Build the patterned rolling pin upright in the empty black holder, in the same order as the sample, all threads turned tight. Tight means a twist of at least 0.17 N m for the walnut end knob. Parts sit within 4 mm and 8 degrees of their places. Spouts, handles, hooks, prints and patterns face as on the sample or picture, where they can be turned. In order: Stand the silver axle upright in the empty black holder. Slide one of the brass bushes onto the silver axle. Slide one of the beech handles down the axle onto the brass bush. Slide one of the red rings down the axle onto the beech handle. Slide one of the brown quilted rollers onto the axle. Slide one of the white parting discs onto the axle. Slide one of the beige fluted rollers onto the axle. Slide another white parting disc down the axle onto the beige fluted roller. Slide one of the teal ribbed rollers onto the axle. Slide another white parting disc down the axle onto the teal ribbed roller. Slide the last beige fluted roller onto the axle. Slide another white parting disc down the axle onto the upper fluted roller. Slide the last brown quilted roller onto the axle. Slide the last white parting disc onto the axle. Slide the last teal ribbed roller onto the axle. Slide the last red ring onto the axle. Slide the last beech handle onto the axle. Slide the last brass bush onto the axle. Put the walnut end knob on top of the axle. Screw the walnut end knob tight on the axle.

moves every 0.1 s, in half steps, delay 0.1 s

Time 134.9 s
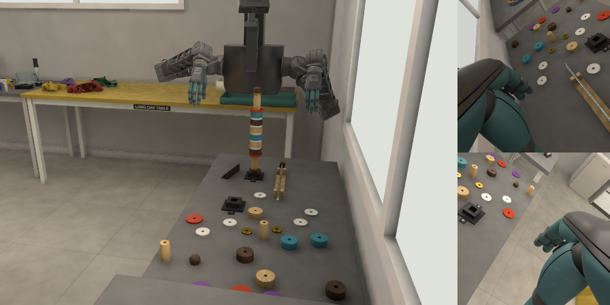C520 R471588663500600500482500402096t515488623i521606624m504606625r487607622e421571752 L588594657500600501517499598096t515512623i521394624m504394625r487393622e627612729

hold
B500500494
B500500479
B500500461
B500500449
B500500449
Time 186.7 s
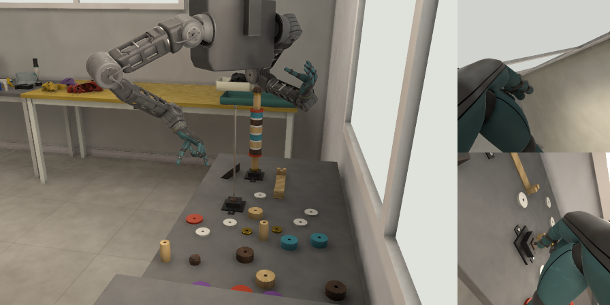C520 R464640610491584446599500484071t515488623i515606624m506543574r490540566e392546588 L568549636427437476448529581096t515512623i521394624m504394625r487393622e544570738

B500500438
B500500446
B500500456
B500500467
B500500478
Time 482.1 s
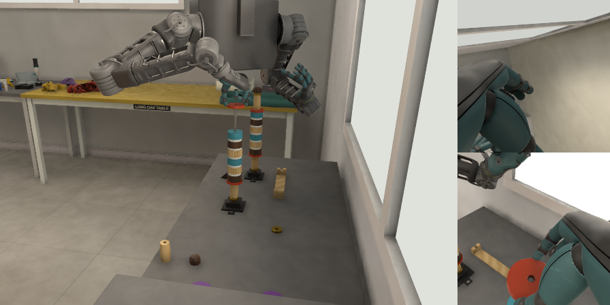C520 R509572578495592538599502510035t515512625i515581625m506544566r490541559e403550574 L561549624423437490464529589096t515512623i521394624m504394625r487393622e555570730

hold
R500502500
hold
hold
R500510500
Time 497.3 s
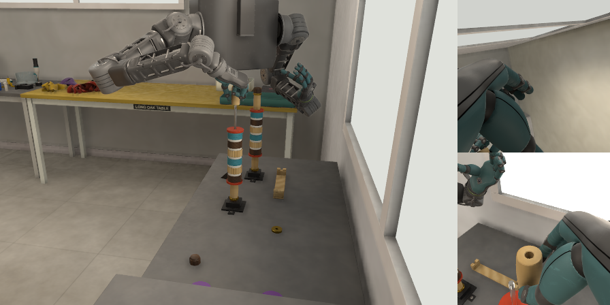C520 R508566570500586552600500500014t516526624i515567626m506545563r490543556e403549572 L561549624423437490464529589096t515512623i521394624m504394625r487393622e555569730

Rm500500503
R499500504t500506499i501493498r500499502
R499500510499500498500
R501500513
R499500512
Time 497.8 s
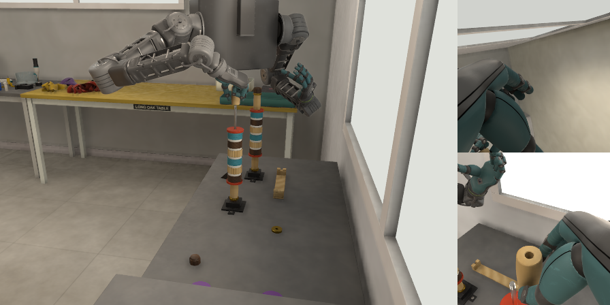C520 R508566571501586551600499500015t515526625i515567626m506544566r490542559e402549573 L561549624423437490464529589096t515512623i521394624m504394625r487393622e555569730

R499500510
R501500511501500498500
R501500513
R499500512
R499502510
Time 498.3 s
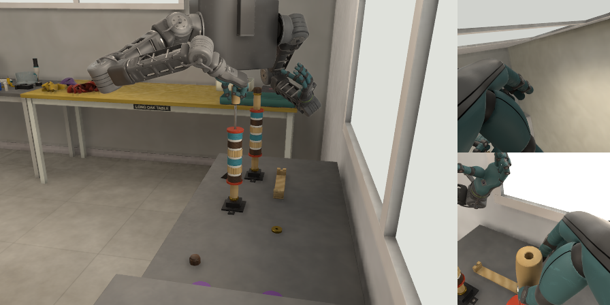C520 R508566574501586551600498500015t515526625i515567625m506544566r490542559e401548574 L561549624423437490464529589096t515512623i521394624m504394625r487393622e555569730

R499502510499500498500e491492504
R500504508
R498504506
R501506504
R501506502
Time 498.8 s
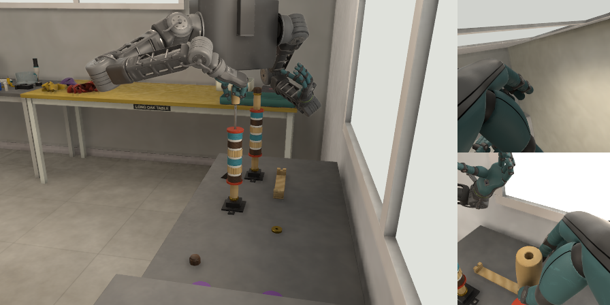C520 R508567577502586551600497500015t515526625i515567625m506544566r490542559e400547575 L561549624423437490464529589096t515512623i521394624m504394625r487393622e555569730

R500506500
hold
R500504500
R500504500
R500504500
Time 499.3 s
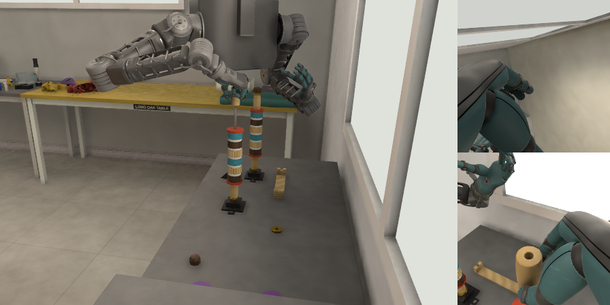C520 R508568577502586551600497500015t515526625i515567625m506544566r490542559e400548575 L561549624423437490464529589096t515512623i521394624m504394625r487393622e555569730

R500504500
R500504500
R500504500
R500506500
R500508500
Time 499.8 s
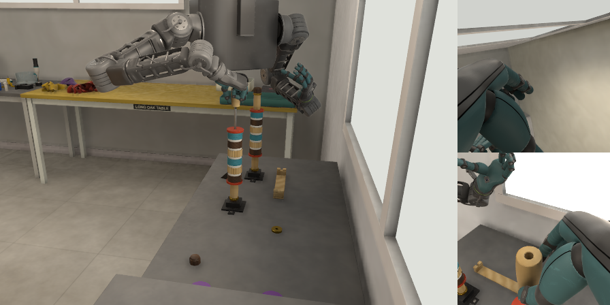C520 R508569577502586551600497500015t515526625i515567625m506544566r490542559e399548576 L561549624423437490464529589096t515512623i521394624m504394625r487393622e555569730

R501506498
hold
R500500500
hold
hold
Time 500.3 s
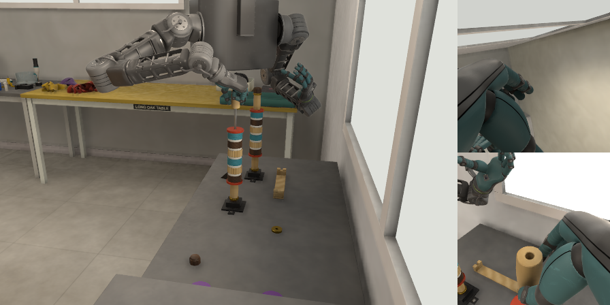C520 R508570577502586551600497500015t515526625i515567625m506544566r490542559e399548576 L561549624423437490464529589096t515512623i521394624m504394625r487393622e555569730

R500508500
R500520500
R500534500
R500544500
R500552500
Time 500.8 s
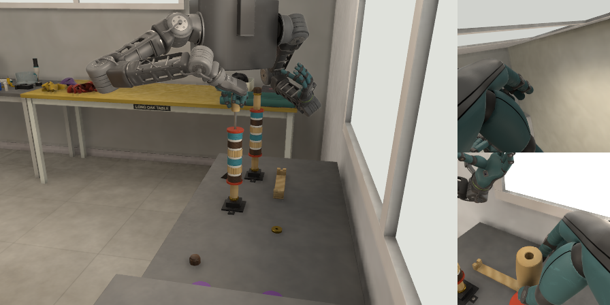C520 R508576577502586551600497500015t515526625i515567625m506544566r490542559e399550577 L561549624423437490464529589096t515512623i521394624m504394625r487393622e555569730

R499554502
R499546502499502502500
R500536500
R500524500
R500514500
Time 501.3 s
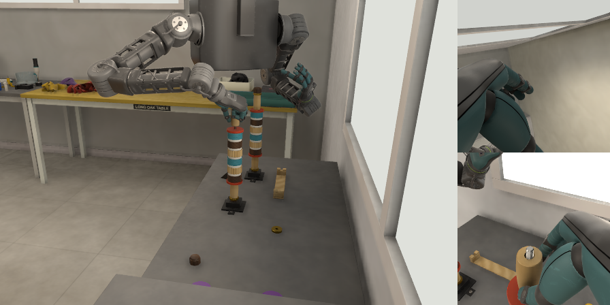C520 R508588577502586551600498499015t515526625i515567625m506544566r490542559e399553580 L561549624423437490464529589096t515512623i521394624m504394625r487393622e555569730

R500506500
hold
hold
Rt501507499i500494499m500500501r500500501
Rt501503500i500499500
Rt500491502i499510502m500500502r500500501
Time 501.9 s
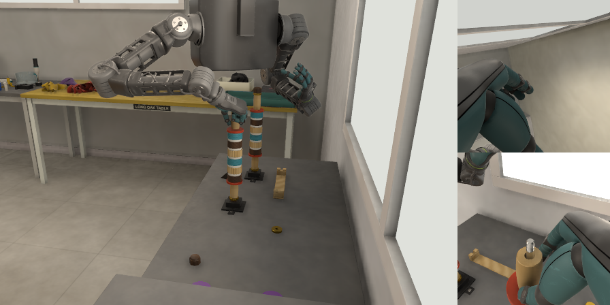C520 R508589577502586551600498499015t516526625i515568626m507544566r490542559e399553580 L561550624423437490464529589096t515512623i521394624m504394625r487393622e555569730

Rt499478502i499526501m500499505r500499503
Rt499465498i499529499m500500504r500499505
Rt500471497i501527496m500500506r500499505
Rt500481496r500499504
Ri501508498
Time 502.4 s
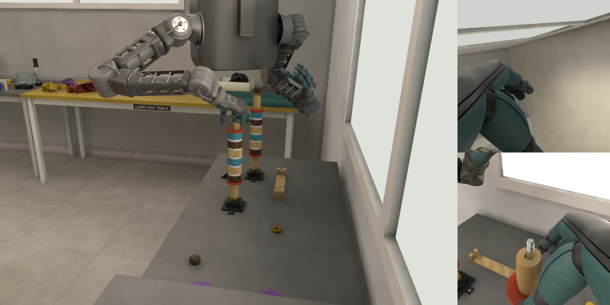C520 R508589577502586551600498499065t515492624i514601625m507544573r490540565e399553580 L561549624423437490464529589096t515512623i521394624m504394625r487393622e555569730

Rr500500501
hold
hold
R502500478t500505502i500492502
R504502455500502500500t500512501i500483499
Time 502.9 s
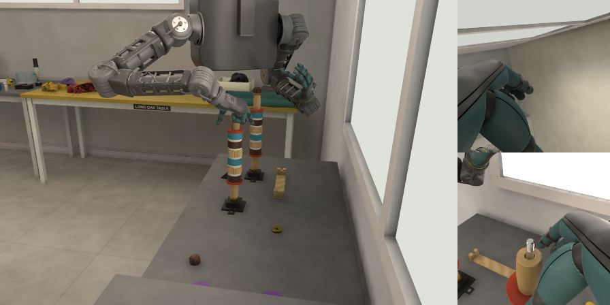C520 R508589575502586551600498499071t515488623i515604624m507544574r490540566e400553579 L561550624423437490464529589096t515512623i521394624m504394625r487393622e555569730

R512516433500508500500t500511501i500484498
R521534423500512500500t500512501i500488492
R530556427500518500500i501488484
R533572438498520499500t500504498i501490486
R534584451498522501500t500505493i500497492
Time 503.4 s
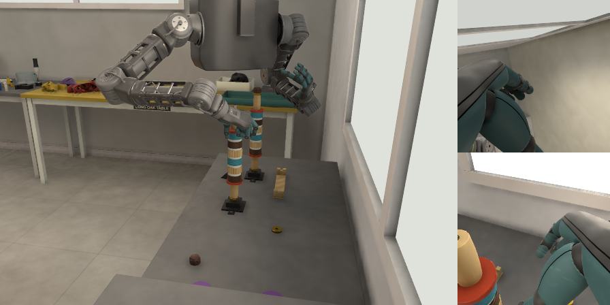C520 R514600557508586550599498487042t515503625i516578610m507544574r490540566e408560577 L561549624423437490464529589096t515512623i521394624m504394625r487393622e555569730

R536588458498524501500t500509486i500499497
R538590465498526501500t501511483i500499499e530530504
R538590467498526501500t500509491
R536588466496528501500t500505502i501493498m500499498r500500498
R538590467496528501500t500502497i500499500m500499500r499500500
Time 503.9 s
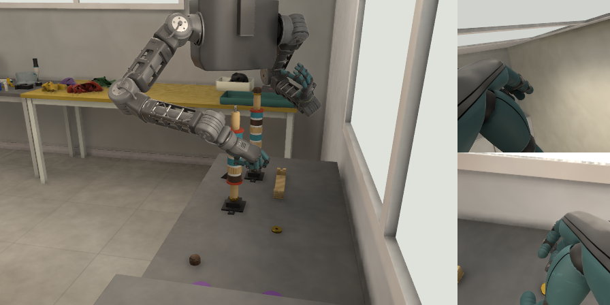C520 R524624546518587546593499464028t516517611i516576607m507544574r490540566e418569578 L561549624423437490464529589096t515512623i521394624m504394625r487393622e555570730

R538590467498530501500t500503498i501496499m500500499r500500499
R538588465498532501500t500499495i499503501m500500501r500500501
R538588465495534503500t499499501i500499500
R538588467495534503500t500498498i499503501
R535590468497530503500
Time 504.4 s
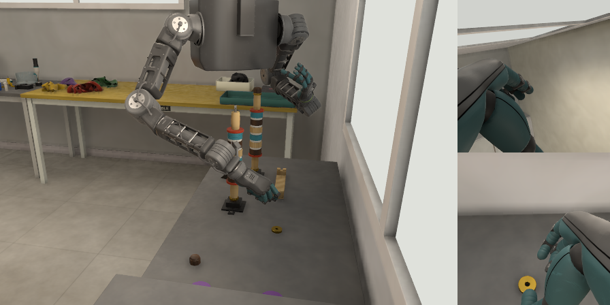C520 R535648536529588537579500439026t515517608i516574607m507543574r490540566e431579581 L561549624423437490464529589096t515512623i521394624m504394625r487393622e555570730

R531590471497526503500
R522574479498520501500i500501500
R511554489498512501500
R503528495
R501508498
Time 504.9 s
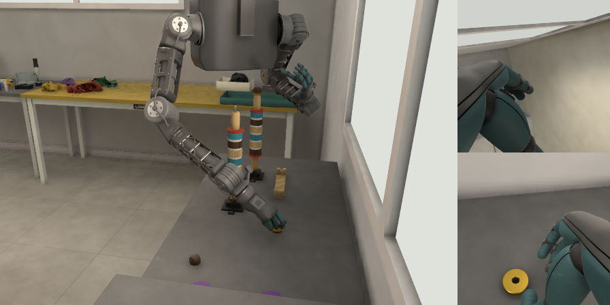C520 R540665531532589532570500428028t516517607i516576608m507543574r490540566e444584584 L561549624423437490464529589096t515512623i521394624m504394625r487393622e555570730

hold
R500500500
hold
R503502503
R507504506
R509506506
R507508506
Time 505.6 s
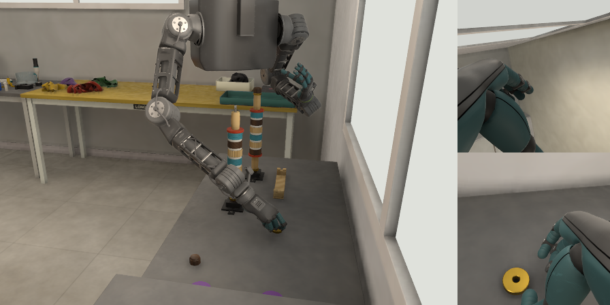C520 R541666532532589531569500428028t516517607i516576608m507543574r490540566e445584584 L561550624423437490464529589096t515512623i521394624m504394625r487393622e555570730

R505508505
R504508507
R506506508
R509506506
R507508506
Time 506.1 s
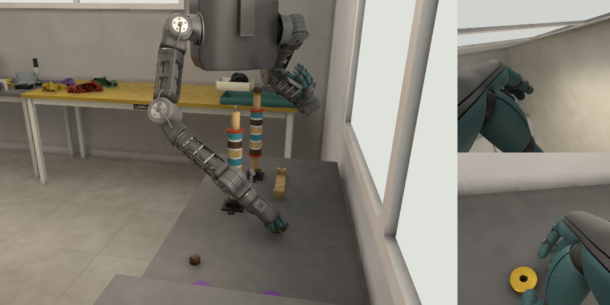C520 R542668533532589531569500428028t516517607i516576608m507543574r490540566e447585585 L561549624423437490464529589096t515512623i521394624m504394625r487393622e555570730

R507508506
R505508505
R505508505
R505510505
R505510505
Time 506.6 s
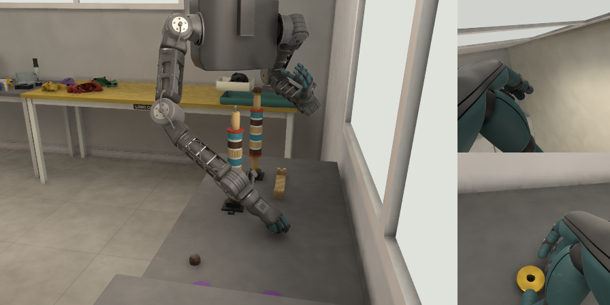C520 R544670535532589531569500428028t516517607i516576608m507543574r490540566e449585586 L561549624423437490464529589096t515512623i521394624m504394625r487393622e555570730

R503508503
R502508501
R502506501
R502504501
R500504500
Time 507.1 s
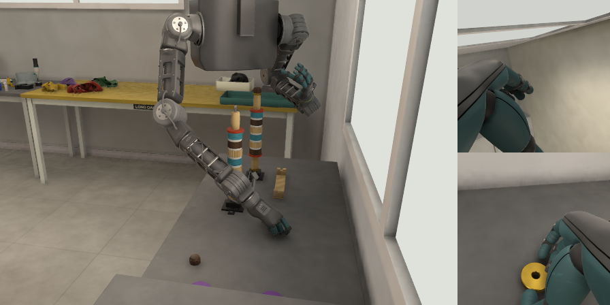C520 R545672536532589531570500428028t516517607i516576608m507543574r490540566e451586586 L561549624423437490464529589096t515512623i521394624m504394625r487393622e555570730

R498504499
R500504500
R500504500
R502504501
hold
